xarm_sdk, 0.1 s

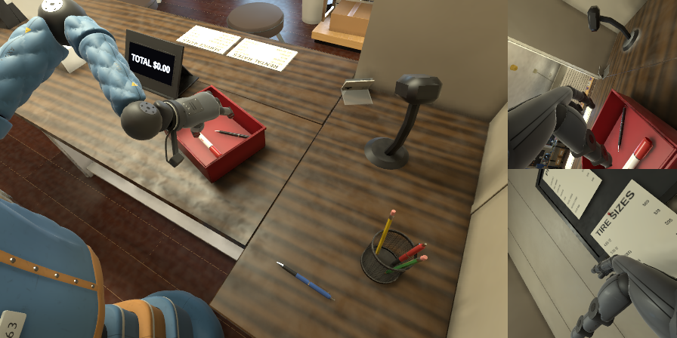R 452 -324 343, 75 66 3, 61 -70 37, 96, tips 17 -13 122, 29 106 123, 6 107 125, -18 107 121. L 494 346 144, 10 51 -85, -93 -26 -27, 58, tips 17 6 124, 28 -93 125, 6 -44 75, -13 -40 67. Camera 512 -191 642, 8 59 -81, 97 -23 -7
right.set_servo_cartesian([452.1, -323.9, 343.3, 85.5, -68.0, 135.5])
right.set_gripper_position(850)
right.move_thumb(16.8, -12.7, 121.9)
right.move_index(29.1, 106.0, 123.5)
right.move_middle(5.6, 107.0, 124.6)
right.move_ring(-18.0, 106.8, 121.1)
left.set_servo_cartesian([493.6, 345.8, 144.1, -162.5, 26.6, -66.4])
left.set_gripper_position(513)
left.move_thumb(17.1, 5.9, 123.7)
left.move_index(27.8, -92.9, 125.2)
left.move_middle(5.6, -44.1, 74.9)
left.move_ring(-13.1, -40.4, 66.8)

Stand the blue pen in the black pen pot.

right.set_servo_cartesian([452.1, -323.9, 343.3, 85.4, -68.0, 135.7])
left.set_servo_cartesian([504.7, 299.4, 147.1, -163.9, 20.2, -62.9])
left.set_gripper_position(401)
left.move_thumb(17.1, -4.1, 121.7)
left.move_index(26.8, -81.9, 114.2)
left.move_middle(5.6, -44.2, 74.3)
left.move_ring(-13.3, -39.8, 66.7)
